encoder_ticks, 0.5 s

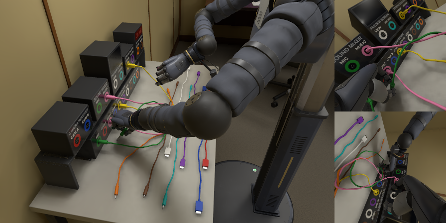R joints 51 23 -94 121 -8 -78 17, 447 18 180, 70 -28 -66, 37 93 0, 12, tips 15 28 124, 15 66 126, 6 44 74, -10 41 66, -21 40 59. L joints 54 48 -99 89 -21 -18 91, 559 183 42, 30 -11 -95, -80 52 -31, 3, tips 15 -34 124, 16 -58 125, 7 -44 67, -10 -41 59, -21 -41 54. Torso joints 799. Base. Camera 265 830 673, 15 -77 -61, -98 -19 0
2623,2315,979,3424,1956,1160,2247,12,15,28,124,15,66,126,6,44,74,-10,41,66,-21,40,59,2663,2596,919,3063,1814,1838,3085,3,15,-34,124,16,-58,125,7,-44,67,-10,-41,59,-21,-41,54,799,0,0,2048

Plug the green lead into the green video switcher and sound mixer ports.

2623,2315,979,3424,1957,1160,2246,12,15,27,124,15,66,126,6,44,74,-10,41,65,-22,40,59,2684,2621,902,3111,1839,1817,3068,0,15,-40,122,17,-53,123,6,-44,66,-11,-41,59,-21,-40,54,799,0,0,2048
